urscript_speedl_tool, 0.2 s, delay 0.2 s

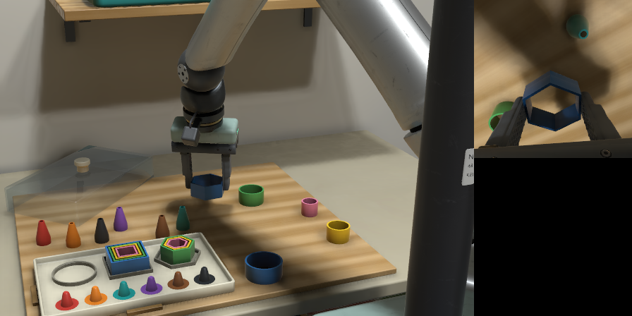R -54 464 1135, 2 98 20, -99 0 11, 56. Base. Camera 537, 0 35 94, 100 0 0

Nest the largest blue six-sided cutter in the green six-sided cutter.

speedl(in_tool([0.223, 0.024, -0.072, 0.01, -0.01, 0.07]), a=5)
rq_move(135)
set_base([0.000, 0.000, 0.00])
